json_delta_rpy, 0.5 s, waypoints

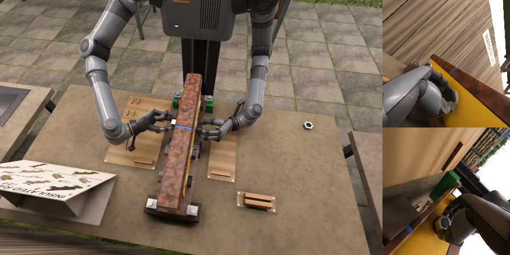R 431 -58 114, 0 100 2, -98 0 -18, 29, tips 16 23 123, 25 68 124, 6 68 124, -14 43 56. L 432 63 117, 0 -100 -1, -96 0 -26, 29, tips 17 -22 124, 25 -68 125, 6 -67 125, -14 -42 57. Base. Camera 840 87 795, -51 -8 -86, -15 99 0

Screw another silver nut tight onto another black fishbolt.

{"right": {"position": {"x": 0.8, "y": -1.1, "z": -3.5}, "rotation": {"roll": -0.4, "pitch": -10.5, "yaw": -0.5}, "grip": 0.37, "thumb": {"thumb_x": -0.9, "thumb_y": -3.9, "thumb_z": 0.2}, "index": {"index_x": 0.1, "index_y": 3.7, "index_z": 0.1}, "middle": {"middle_x": 0.0, "middle_y": 4.0, "middle_z": 0.6}, "ring": {"ring_x": 0.2, "ring_y": -0.4, "ring_z": 0.4}}, "left": {"position": {"x": -1.0, "y": 3.2, "z": -0.6}, "rotation": {"roll": -0.4, "pitch": 10.8, "yaw": -0.5}, "grip": 0.37, "thumb": {"thumb_x": 0.3, "thumb_y": 3.9, "thumb_z": 0.2}, "index": {"index_x": 0.2, "index_y": -4.2, "index_z": 0.2}, "middle": {"middle_x": 0.0, "middle_y": -4.1, "middle_z": 0.2}, "ring": {"ring_x": 0.0, "ring_y": 0.4, "ring_z": 0.1}}}
